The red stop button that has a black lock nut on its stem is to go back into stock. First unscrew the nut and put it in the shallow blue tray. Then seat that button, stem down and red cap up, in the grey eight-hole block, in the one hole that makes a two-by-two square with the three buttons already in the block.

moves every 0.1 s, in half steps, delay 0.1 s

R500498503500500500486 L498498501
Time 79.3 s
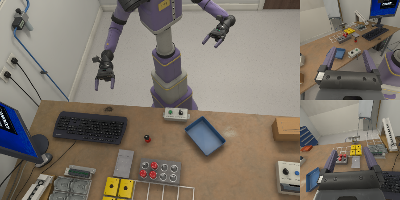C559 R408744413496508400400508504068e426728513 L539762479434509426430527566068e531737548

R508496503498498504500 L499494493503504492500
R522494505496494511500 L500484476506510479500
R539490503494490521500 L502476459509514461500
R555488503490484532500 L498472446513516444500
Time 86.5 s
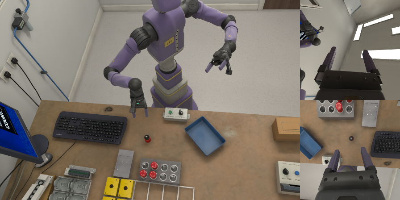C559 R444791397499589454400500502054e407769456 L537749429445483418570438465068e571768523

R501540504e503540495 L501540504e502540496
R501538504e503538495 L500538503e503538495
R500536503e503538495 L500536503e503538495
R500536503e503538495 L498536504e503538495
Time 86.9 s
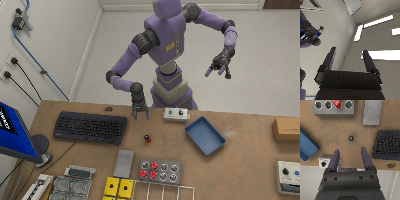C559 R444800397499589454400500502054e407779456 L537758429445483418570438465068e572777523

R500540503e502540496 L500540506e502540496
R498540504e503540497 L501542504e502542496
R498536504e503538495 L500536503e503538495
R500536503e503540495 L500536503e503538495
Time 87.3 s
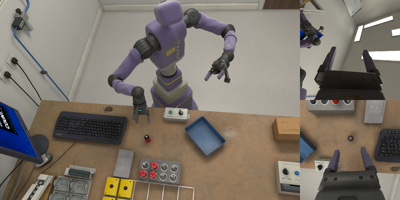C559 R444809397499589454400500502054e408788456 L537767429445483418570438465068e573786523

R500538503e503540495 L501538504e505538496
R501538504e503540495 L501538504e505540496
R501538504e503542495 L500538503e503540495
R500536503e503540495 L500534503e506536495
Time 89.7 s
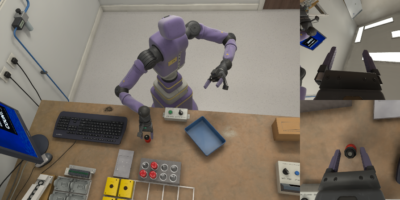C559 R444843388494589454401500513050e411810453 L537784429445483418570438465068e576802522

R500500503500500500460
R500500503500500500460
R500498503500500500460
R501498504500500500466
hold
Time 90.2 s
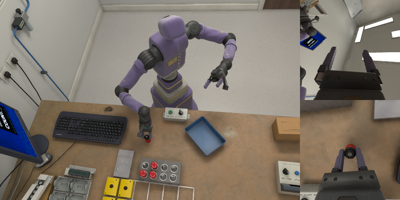C559 R444843388494589454401500513029e411810453 L537784429445483418570438465068e576802522

R498498504
hold
hold
hold
R501476504
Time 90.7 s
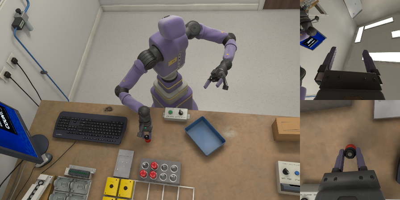C559 R444843388494589454401500513029e411810453 L537784429445483418570438465068e576802522

R501450507
R505428509
R513414510499496498500 L501498502500500500484
R549418508495480491500 L504502499502502496500
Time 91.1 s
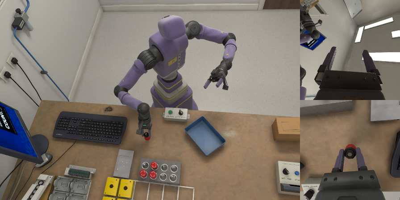C559 R445833389494589454401500512029e411807451 L536784429445483418570438465068e576802522

R589428505492466481500 L506504495505502493500
R611442500488458476500 L509508489506502492500
R621452499485454476500 L512510487508504491500
R622456504482454476500e540504463 L513512484511502488500
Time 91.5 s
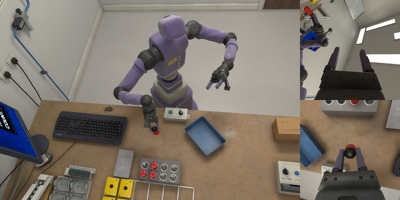C559 R462818390515585450401511490029e413800443 L538785427443488419567436462052e577800521

R623456508479454473500e554524467 L513514481513500484500
R624454512478454474500e560530469 L510516478513498484500
R623454518475456474500 L507516478514494485500
R623456526472460474500 L506514479512490487500
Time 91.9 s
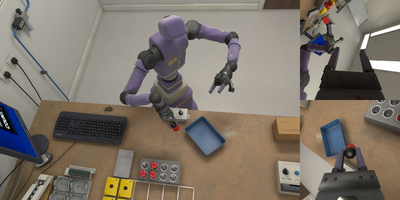C559 R489809390546573449414523455029e423803435 L540789422442502419560433456052e578794516

R619456535471462475500 L504512480510490487500
R610458540471462475500 L500510479508490488500
R600460540471466475500 L497510479508490491500
R585464538473472478500 L493506480505492493500
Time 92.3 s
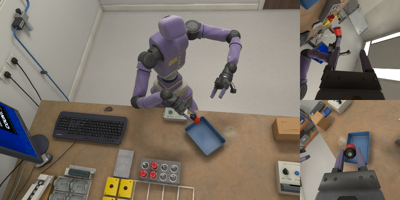C559 R515800396572551453435525428029e438809432 L541792417449514415556431455052e578785512

R569470531477478483500 L490504479503492497500
R548478522484484487500 L488502484
R530486514489490491500 L491500489500498500500
R516490507492494494500 L495498497
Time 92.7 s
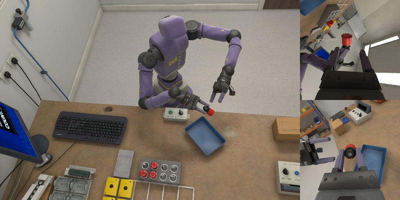C559 R530793402585534459452519415029e447812431 L540794411453517413557431456052e577780507

R510494505 L496498501
hold
L497500503500498500500
hold
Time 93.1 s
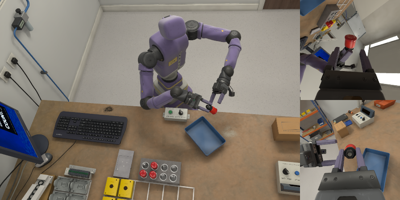C559 R533792403587531461454517413029e449812431 L539794410454517413557431456052e576780506

hold
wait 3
R498498501 L497496503
hold
hold
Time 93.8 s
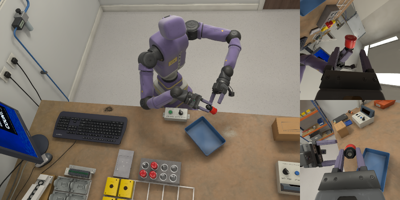C559 R533792403587531461454517413029e449812431 L539794410454517413557431456052e576779506

L497498503
hold
L496498501500500500496
L490500488
L482502473
L478504469
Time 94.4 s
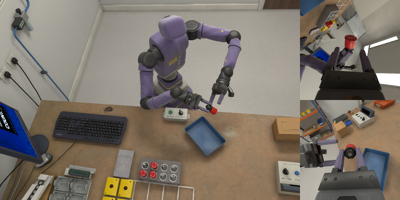C559 R533792403587531461454517413029e449812431 L538794409454517413557431456052e576779504

L480504470
L483504475
L487502482
L491500492
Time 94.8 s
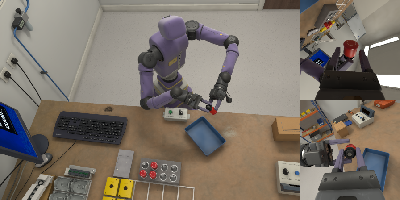C559 R533792403587531461454517413029e449812431 L534795401454518413557431456048e572780497

hold
hold
L500496506499500498460
L498498504499500498460
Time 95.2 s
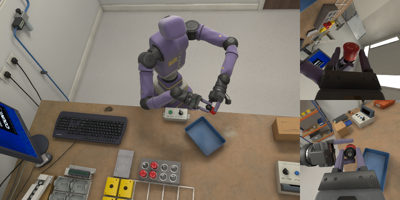C559 R533792403587531461454517413029e449812431 L533796400454518413557431456048e571781495

L498498504500500500460
L498498504500500500460
L498498504500500500467
hold
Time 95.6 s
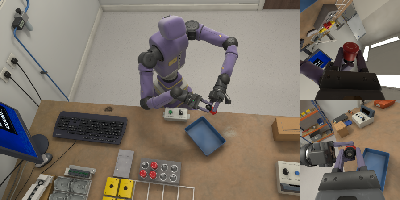C559 R533792403587531461454517413029e449812431 L533796400454518413557431456032e571781495

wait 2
R498498504499500498513
hold
R500498503
L498496504
R500500503512504505500
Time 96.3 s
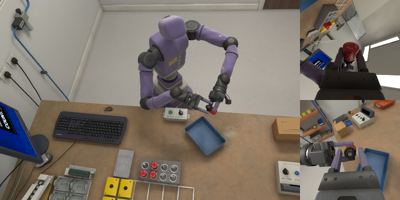C559 R533792403587530461454517413042e448812431 L533796400454518413557431456032e571781495

R497500503536510514500
R497500503557518520500
R498500504568522524500
R498500507574528518500
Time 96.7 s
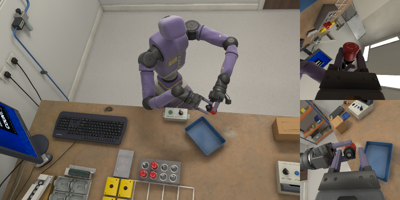C559 R533793402580547464446534423042e454808428 L533796400454518413557431456032e571781495

R497498508580542507500
R497496505580556495500
R498498504576568485500
R498500504574574479500
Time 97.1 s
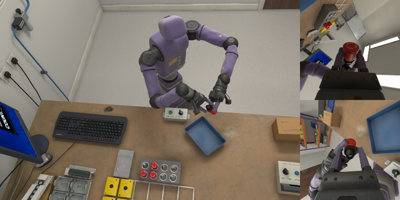C559 R532793403569569478427564474042e465802426 L533796400454518413557431456032e571780495

R498500504573576477500e512506505
R500498503573576477500e502498499
R498498501573576477500e497494497
R498498501568572478500
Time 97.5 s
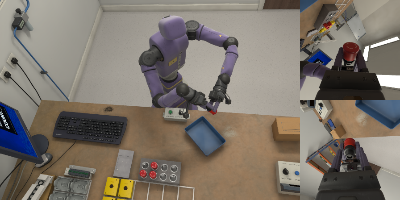C559 R532793403568570479448567552042e467803427 L533796400454518413557431456032e571780495

R500498503560562480500
R500498503542542488460
R500498503519518494460
R498498504504504499460
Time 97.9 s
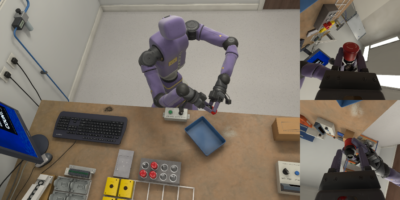C559 R532793403568570479489538592042e469804429 L533796400454518413557431456032e571780495

R498500504500500500461
hold
hold
R498498501484486506500
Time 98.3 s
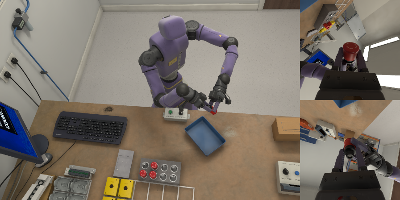C559 R532793403568570479491536593029e470804429 L533796400454518413557431456032e571781495

R498498501458458512500
R498498504438436519500
R498498504427426523500
R498498504425424523500
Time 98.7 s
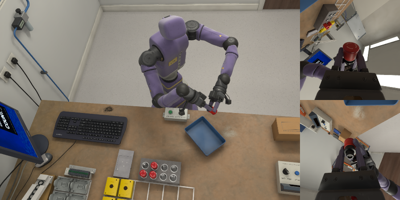C559 R532793403568570479463558572029e466802427 L533796400454517413557431456032e571781495

R498498501423422524500
R498498501423422524500
R497498503423422524500
R498498504422422522500
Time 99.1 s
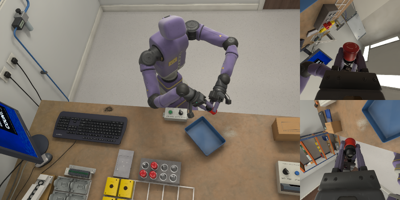C559 R532793403568570479428569498029e461798425 L533796400454517413557430456032e571781495

R500498503422420522500
R500498503423420524500
R498498504425422523500
R498498504425422523500
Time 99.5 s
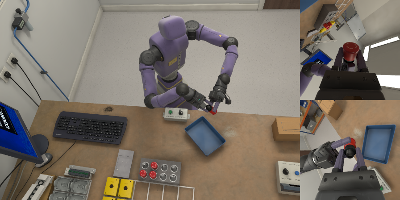C559 R532793403568570479444531423029e457794423 L533796400455518413557430456032e571781495

R498496504423420524500
R500498503423420524500
R500498503423422524500
R497498503425422523500
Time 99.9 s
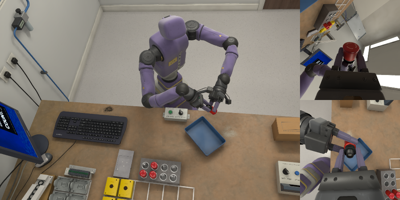C559 R532792403568570478500471404029e454791422 L533796400455518413557431456032e571780495

R498498504423420524500
R500498503423420524500
R500498503423420524500
R497498503423422524500
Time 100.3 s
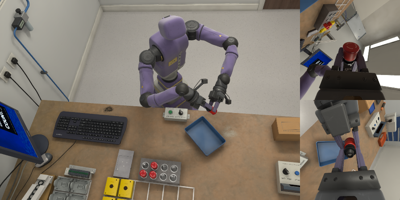C559 R532792403568570478556431454029e452788422 L533796400455518413557431456032e571780495

R498498504423422524500
R500498503423422524500
R500498503423420524500
R500498503427424523500
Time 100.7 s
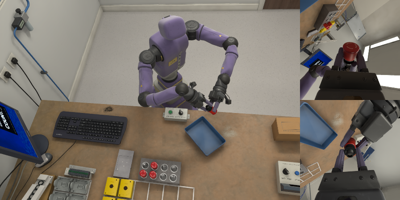C559 R531792403568570478572441536029e450785422 L533796400454518413557430456032e571781495

R498498504432430522500
R498498504449448515500
R500498503477478507500
hold
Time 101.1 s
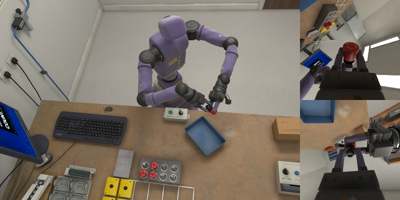C559 R531792403568570479546482587029e449784422 L533796400455518413557431456032e571780495

R500498503500500500500
hold
hold
R500498503500500500511
